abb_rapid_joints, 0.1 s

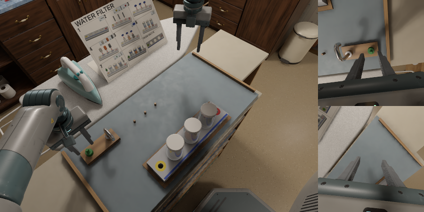R joints 109 34 -113 82 -72 81 99, 695 -247 187, -1 0 -100, -83 -55 1, 70. L joints 101 40 -112 84 -80 76 -139, 688 304 101, 0 0 -100, 0 100 0, 43. Torso joints 745. Base. Camera 303 285 738, 41 -37 -83, -70 -71 -3
T_ROB_R: MoveAbsJ [109.1,34.0,-112.5,81.7,-72.2,81.3,99.4], vmax, fine, tool0;
T_ROB_R: g_MoveTo 69.8;
T_ROB_L: MoveAbsJ [101.4,40.4,-112.1,84.1,-79.8,76.2,-139.4], vmax, fine, tool0;
T_ROB_L: g_MoveTo 42.7;
Set_torso [745.2];
Set_base [0.0,0.0,0.0];

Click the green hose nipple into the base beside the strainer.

T_ROB_R: MoveAbsJ [108.3,34.1,-112.8,81.1,-73.1,80.4,98.9], vmax, fine, tool0;
T_ROB_L: MoveAbsJ [101.4,40.5,-112.1,84.1,-79.8,76.2,-139.4], vmax, fine, tool0;
Set_base [0.1,-0.1,0.0];
